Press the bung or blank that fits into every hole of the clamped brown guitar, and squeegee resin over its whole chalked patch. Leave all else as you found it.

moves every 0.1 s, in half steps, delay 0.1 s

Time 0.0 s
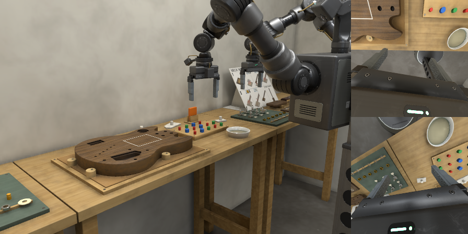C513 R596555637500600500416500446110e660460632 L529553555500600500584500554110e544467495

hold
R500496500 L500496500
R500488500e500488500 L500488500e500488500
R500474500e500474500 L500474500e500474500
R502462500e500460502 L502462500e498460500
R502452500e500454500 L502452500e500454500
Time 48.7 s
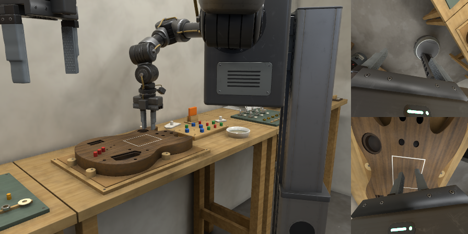C513 R476581548500600500590500457029e494486597 L454509366500600500523500597110e506422333

R587500583
R588500585
R588500585
R588500585
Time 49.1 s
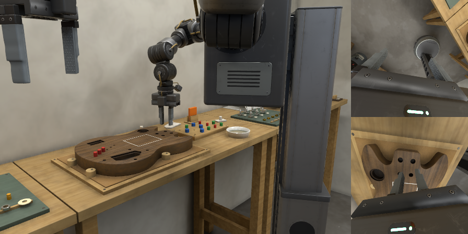C513 R493581565500600500590500457029e515487612 L454509366500600500523500597110e506422333

R587500583
R587500583
R587500583
R587500583
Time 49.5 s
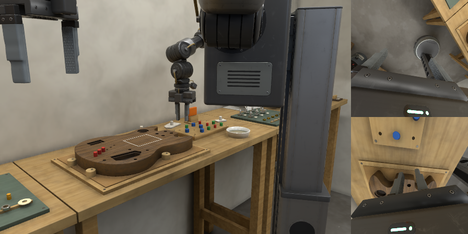C513 R510581581500600500590500457029e544488621 L454509366500600500523500597110e506422333

R587500583
R588500585
R590502583e642512471
R587504580e625506467
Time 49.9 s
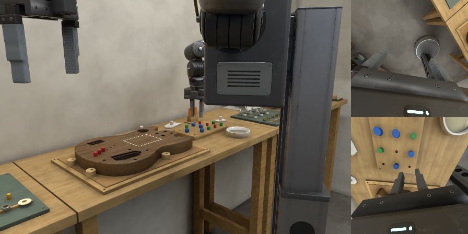C513 R527581598500600499590500457029e575490620 L454509366500600500523500597110e506422333

R584510580e603496465
R581516580e584494466
R571528568e561496473
R553538551
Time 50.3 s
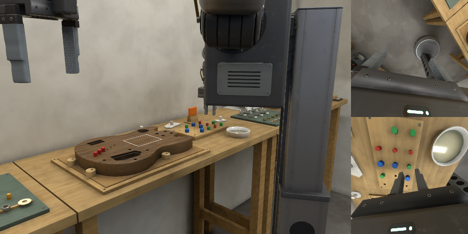C513 R544584614500600499590500457029e597490613 L454509366500600500523500597110e506423333

R532542530
R513538515
R503522503
R499508501
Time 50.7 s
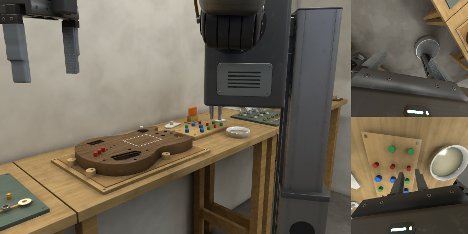C513 R550592619500600500590500457029e601490611 L454509366500600500523500597110e507423333

hold
hold
R501500499
hold
R500502500
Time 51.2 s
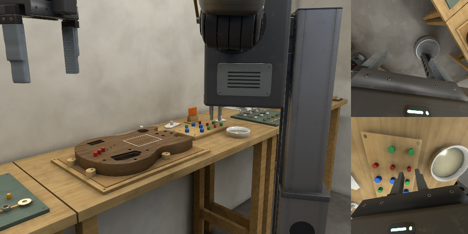C513 R550592619500600500590500457029e600490611 L454509366500600500523500597110e507423333

R497512500
R496524498
R497534500
R500536500
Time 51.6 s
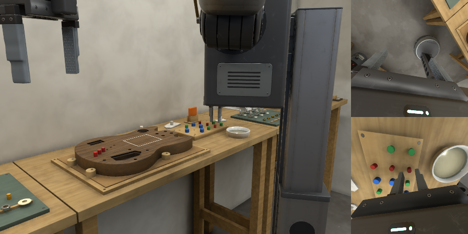C513 R549595619500600500590500457029e599490612 L454509366500600500523500597110e507423333

R500530500
R500520500
R500510500501498501500
hold
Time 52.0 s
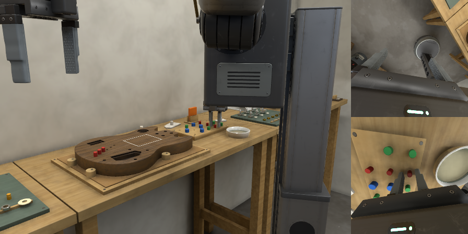C513 R549600619500600500590500457029e595491614 L454509366500600500523500597110e507423333

hold
R500498500500500500471
hold
R500500500
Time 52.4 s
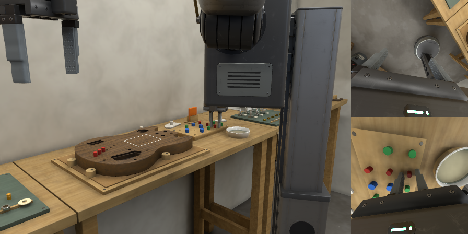C513 R549601619500600500591500458029e595491614 L454509366500600500523500597110e507423333

hold
hold
hold
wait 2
R500484500e513504494
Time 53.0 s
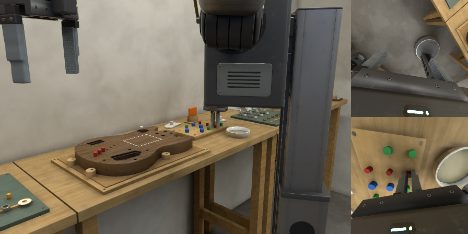C513 R549601619500600500591500458011e595491614 L454509366500600500523500597110e507423333

R499464499
R496440496
R491426490
R468422470
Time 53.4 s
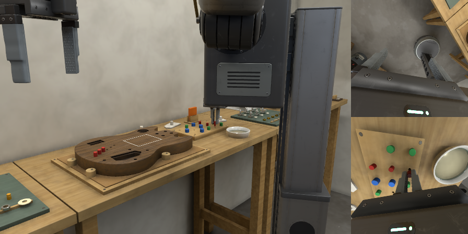C513 R549595619500600500591500458011e599490612 L454509366500600500523500597110e507423333

R444428448
R422448430499500499500
R414470421
R410488417
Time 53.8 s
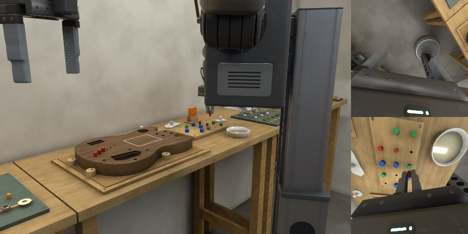C513 R540581610500600501590501457011e595489614 L455509366500600500523500597110e507423333

R409494415
R409498415
R410500417
R410500417e349504508
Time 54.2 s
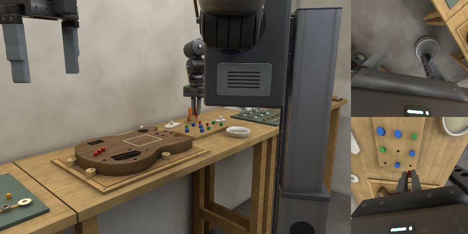C513 R522579594500600500590500457011e571490620 L454509366500600500523500597110e507423333

R410500417e347498496
R409500415e341488483
R412500415e343480470
R409498415e345478458
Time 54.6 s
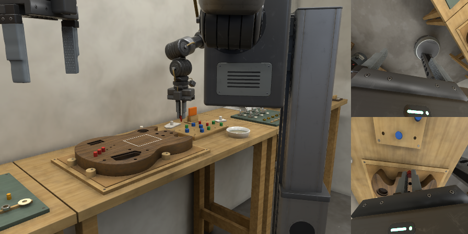C513 R504579577500600500590500457011e541490620 L454509366500600500523500597110e506423333

R410498417e356476446 Le500502500
R409500415e365482438
R410500417e380486430 Le500500500
R410500417
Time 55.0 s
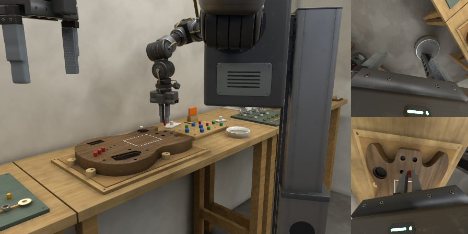C513 R487579561500600500590500457011e511485610 L454509366500600500523500597110e506422333

R410500417
R410496417
R413500417
R410500417
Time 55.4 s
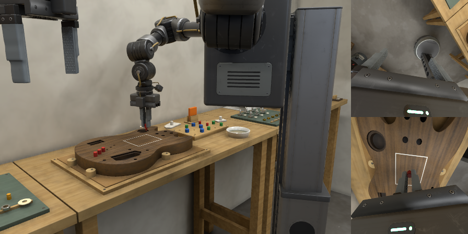C513 R471579547500600500590500457011e491485594 L454509366500600500523500597110e506423333

R410500419e431496409
R412500418
R416500423
R428502430
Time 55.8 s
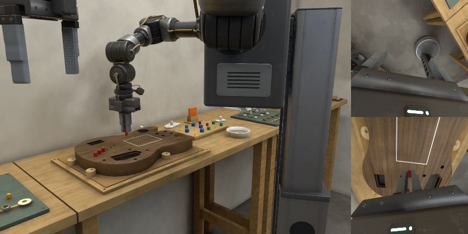C513 R451579528501600500590499457011e477485577 L454509366500600500523500597110e507423333

R441504445
R461510465
R477512480
R492512494
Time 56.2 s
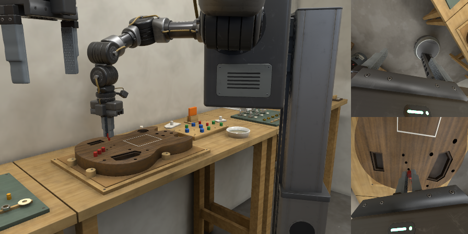C513 R439580517500600500590500457011e470486563 L454509366500600500523500597110e507423333

hold
hold
hold
hold
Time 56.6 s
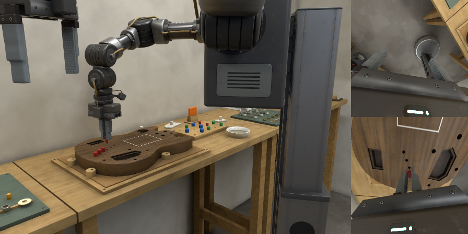C513 R438582516500600500590500457011e469488561 L454509366500600500523500597110e507423333

R499512499500502500500
R499524499
R500530500
R499528501
R501526501
